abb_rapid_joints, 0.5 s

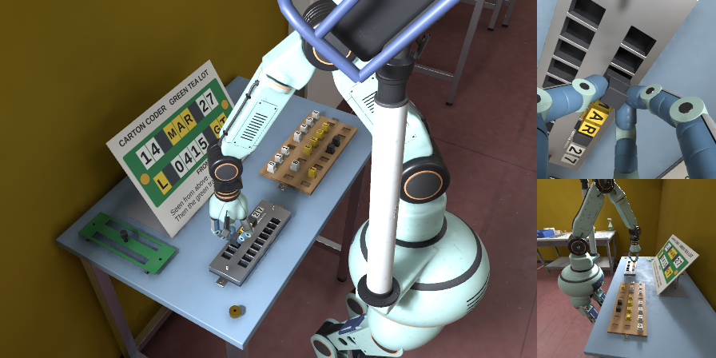R joints -44 23 121 -10 30 40, 279 287 56, -1 0 -100, 98 21 -1, 11, tips 0 -26 146, 5 4 146, -7 3 145. Torso joints 283. Base. Camera -329 809 1049, 48 -52 -71, -74 -68 0
MoveAbsJ [-43.9,23.4,121.4,-9.9,30.4,40.2], vmax, fine, tool0;
g_MoveTo 10.5;
Set_thumb [0.0,-25.6,146.1];
Set_index [5.2,3.7,145.8];
Set_middle [-7.0,3.4,145.5];
Set_torso [282.8];
Set_base [0.0,0.0,0.0];

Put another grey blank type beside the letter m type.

MoveAbsJ [-43.7,23.8,122.5,-9.7,27.7,38.0], vmax, fine, tool0;
g_MoveTo 0.0;
Set_thumb [0.0,-15.2,142.2];
Set_index [-3.0,-3.1,140.2];
Set_middle [1.0,-2.8,140.0];
